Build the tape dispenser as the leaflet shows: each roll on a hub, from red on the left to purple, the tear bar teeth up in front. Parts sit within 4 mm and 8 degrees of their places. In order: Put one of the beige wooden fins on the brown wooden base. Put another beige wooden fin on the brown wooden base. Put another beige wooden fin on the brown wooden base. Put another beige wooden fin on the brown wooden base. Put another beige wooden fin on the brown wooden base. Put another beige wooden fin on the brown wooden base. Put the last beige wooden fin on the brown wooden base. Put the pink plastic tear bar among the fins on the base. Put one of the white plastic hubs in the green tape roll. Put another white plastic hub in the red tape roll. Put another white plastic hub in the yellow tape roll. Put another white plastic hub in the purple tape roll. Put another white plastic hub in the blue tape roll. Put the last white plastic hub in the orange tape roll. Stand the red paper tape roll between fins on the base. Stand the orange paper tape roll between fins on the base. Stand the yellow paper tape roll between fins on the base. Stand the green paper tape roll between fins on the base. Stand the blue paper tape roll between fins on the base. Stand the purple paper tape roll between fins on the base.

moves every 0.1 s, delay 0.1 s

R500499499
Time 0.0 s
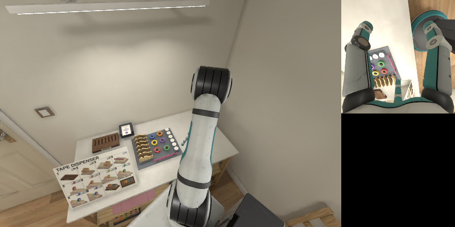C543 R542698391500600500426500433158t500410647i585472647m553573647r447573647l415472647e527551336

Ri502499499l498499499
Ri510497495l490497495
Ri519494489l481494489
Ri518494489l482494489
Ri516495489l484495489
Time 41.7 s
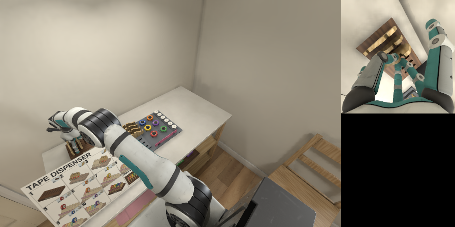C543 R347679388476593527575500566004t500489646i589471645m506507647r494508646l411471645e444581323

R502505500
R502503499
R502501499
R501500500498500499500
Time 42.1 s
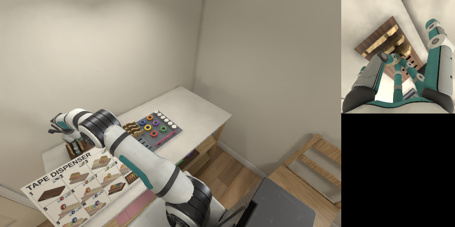C543 R348682388476593527575501566004t500489646i589471645m506507647r494508646l411471645e444582324

R500501502496500497500m485480482r514483485
R499503503496500496500
R499503502497500497500
R500503501498500498500
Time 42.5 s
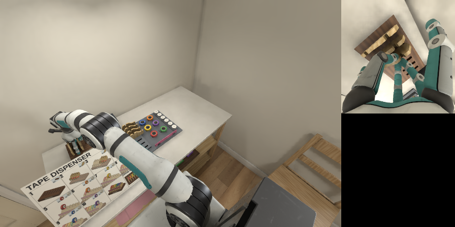C543 R347683388480595523575500566004t500489646i589471645m506507647r494508646l411471645e443586325

R501502501
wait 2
Rt499520486m487483486r512486488
Rt500508495m495493495r505494496
Rt500499500m500501500r500501500
hold
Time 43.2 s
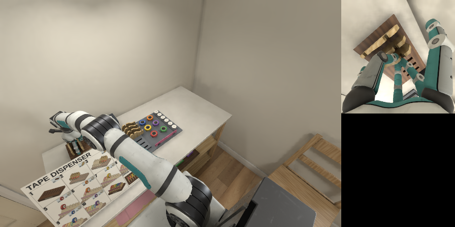C543 R347684389481596521575500566005t500488646i589471645m506508647r494508647l411471645e442590326

Rm500500499r500500499
Rt500500499m500500499r500500499
Rt500498499i502499499m501502499r499502499l498499499
Rt500496500m502503500r498503500
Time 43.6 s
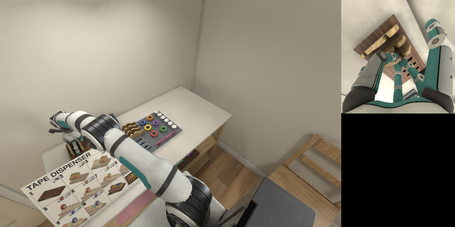C543 R347684389481596521575500566009t500486647i589471645m507509647r493510647l411471645e442590326

Rt500496500
Rt500498500i504499498m502503500r498502500l495499498
R501497500i505498497l495498497
R501487500r499501500l496499498
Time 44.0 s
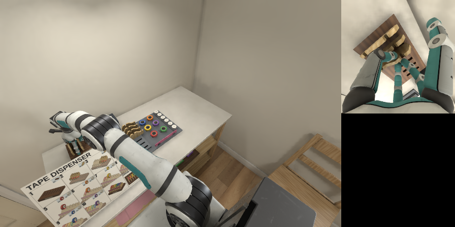C543 R347684389481596521575500566016t500483646i591470644m509512647r491512647l409470644e442590326

R504475500500499500500i503499499
R520475501500492500500i508498495l491497495
R539483502500484500500t500501500i512496492l487496492
R552490503499478500500i513496491l488496491
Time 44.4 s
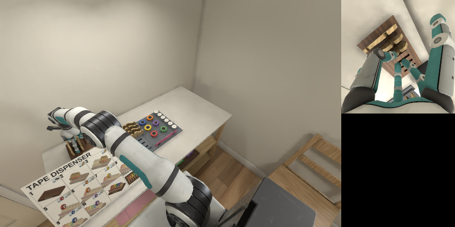C543 R350677389480596521572500570018t500483646i597468641m510513647r490513646l403468641e445582325

R559495503499474499500t500500501i510497492l491497493
R562498504500473499500i506498495l494498495
R562499505500472499500l496499496
R562499507499471499500i504499496
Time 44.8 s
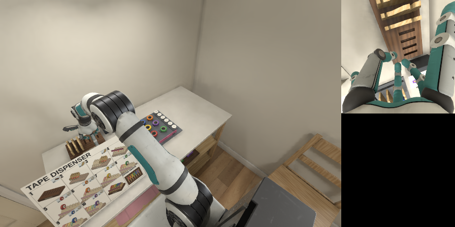C543 R373674390474596512542500591018t500483647i610464632m510514647r490513646l389464631e459564326

R562500509499471499500i502499498l499500499
R562500512500470499500i502499498l498499498
R561499514500469499500l498499498
R559499516500468499500l496499496
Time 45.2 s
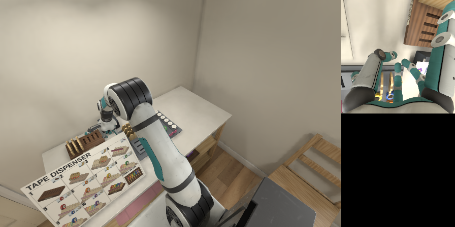C543 R400675393472596501500499600018t500483647i612464630m510514647r490513646l390464632e472556330

R558499518500468499500
R556500519500469498500
R554500519500470498500
R543505515500476499500
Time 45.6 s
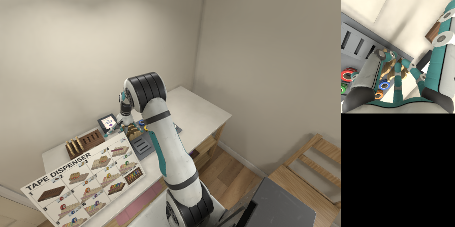C543 R425674400476596488454499589018t500483647i613463629m510514647r490513646l390464632e482555335

R526512509499485499500
R511512504500493499500
R503507501
hold
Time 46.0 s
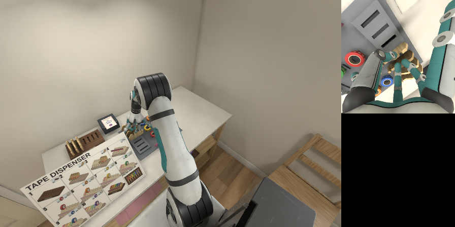C543 R437679404480596482433500575018t500483647i613463629m510514647r490513646l390464632e485559340

hold
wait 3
R500499499
hold
hold
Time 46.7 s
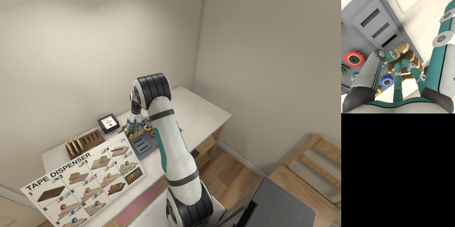C543 R437679405480597483434500575018t500483647i613463629m510514647r490513646l390464632e485559341

R500500500
R500505500
R501511499
R501513499
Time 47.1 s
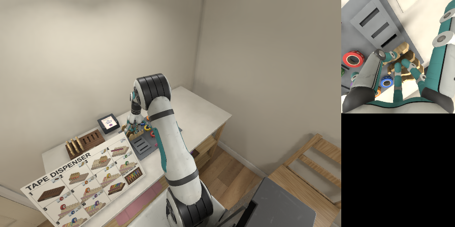C543 R437681405480597483434500575018t500483647i613463629m510514647r490513646l390464632e485559341

R501511499
hold
R501501499
hold
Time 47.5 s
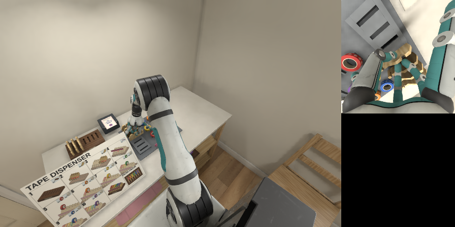C543 R437685405480597483434500575018t500483647i613463629m510514647r490513646l390464632e484561343

hold
Rt500504500m498497500r502498500l498499497
Rt500506500m497496500r503497500
Rt500506500m497496500r503496500
Rt500506500m497495500r503496500
Rt500502499m499498499r501499499
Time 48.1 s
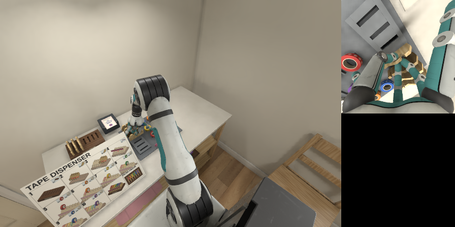C543 R437685404480597483434500575010t500488647i613463629m508511647r492511647l391465633e484561343

Rt500511493i498501502m494492494r505493494l497499497
Rt500520486i496502504m489485488r510486489l500500499
Rt500526480i493503506m486481483r514481484l503501502
R501493500t500524482i493502506m487481484l505501504
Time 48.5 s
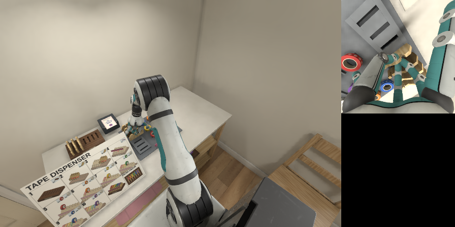C543 R437685404480597483434500575007t500490646i611464630m506510646r493510646l392465634e484561343

R501481500i494502505r513482485l504501503
R497467499500501500500i494502505
R491455498500504500500i494502505l501501501
R477459496500512500500
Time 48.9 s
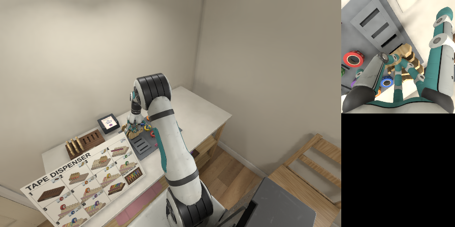C543 R437677404480597483434500575005t500491646i604466637m506509646r494509646l400467640e485558340

R458476492500523501500
R445492490499530501500
R441498490499532501500
R441499490500532502500
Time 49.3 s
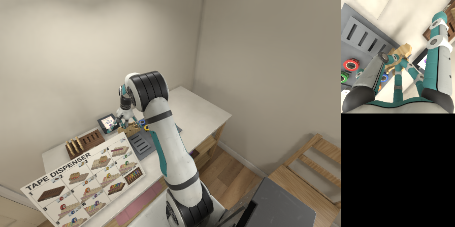C543 R420666402476596489460500591005t500491646i600468640m506509646r494509646l400468640e481554334

R441499489500532502500
R442499489500532502500
R442499490501531502500
R443499490501531502500
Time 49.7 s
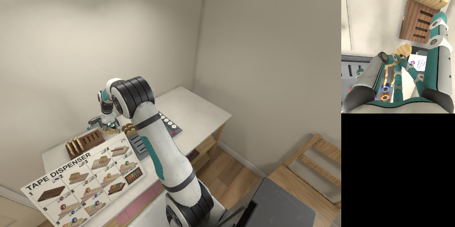C543 R394666398472596502507500600005t500491646i600468640m506509646r494509646l400468640e471557330

R444500490500531502500
R444500491500530502500
R445499491500530502500
R450499491501527502500
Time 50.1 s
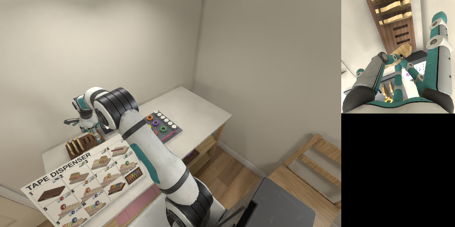C543 R369666395474596514550500587005t500491646i600468640m506509646r494509646l400468640e458566327

R464501494501520502500
R479502497500513502500
R493500499
hold
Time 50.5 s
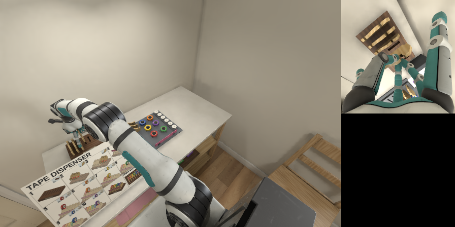C543 R353667392479595522574501567005t500491646i600468640m506509646r494509646l400468640e448577325

R502499500m488480485r512481486l501500500
hold
hold
Rm488480484l504501502
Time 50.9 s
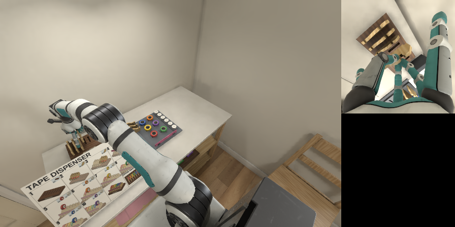C543 R352667392478595522575502566005t500490646i600468640m506509646r494509646l401468641e448577325

Rl506502503
hold
Rl505501503
Rl505501502
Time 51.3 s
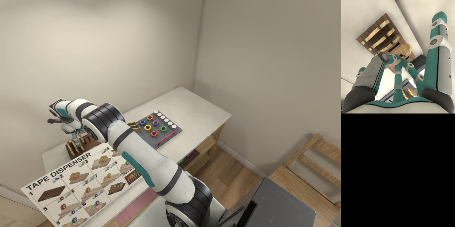C543 R352667392478595522575502566005t500490646i600468640m506509646r494509646l407470643e448577325

R502498500
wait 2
R502499500
hold
R502499500
R502506500501500500500
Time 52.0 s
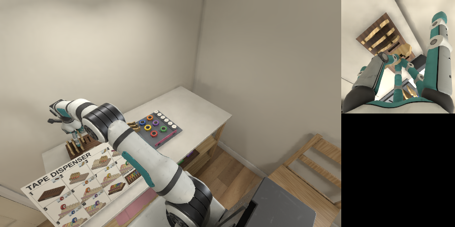C543 R352667392478595522575502566005t500490646i600468640m506509646r494509646l411471645e448577325

R502514499502500500500
R501522499503501501500
R501524499504501501500
R502521499
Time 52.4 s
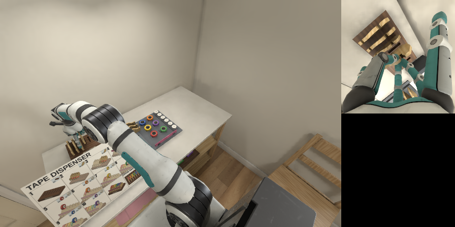C543 R352673392478594525575500566005t500490646i600468640m506509646r494509646l411471645e447578325

R502513500
R502509500
R501506500
R502503499
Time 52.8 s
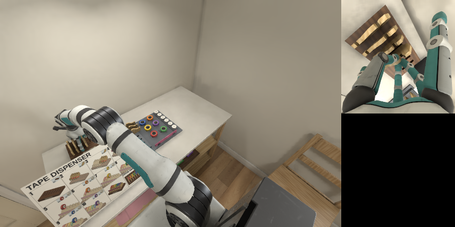C543 R352681392478594527575499566005t500490646i600468640m506509646r494509646l411471645e446581325

R503502498
R502503500498500498500
R500504502496500496500
R500506502496500496500
